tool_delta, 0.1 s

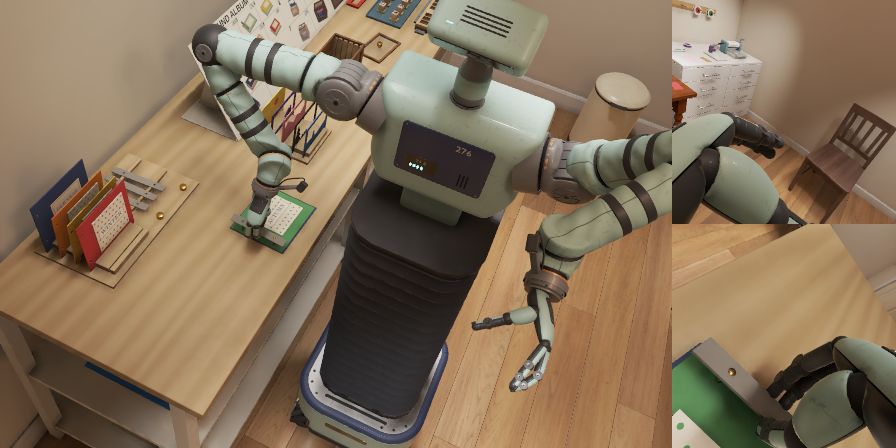R -45 1282 1036, 2 98 21, -45 20 -87, 16, tips 13 25 104, 20 53 105, 5 53 105. L 329 824 466, -81 44 -38, -46 -9 88, 81, tips 13 10 103, 18 -89 104, 3 -89 105. Base. Camera 1322, 9 76 64, 99 -11 0

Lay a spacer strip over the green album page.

R500500502499502500485t501508498i500496499m500496498 L500500500 B500500500
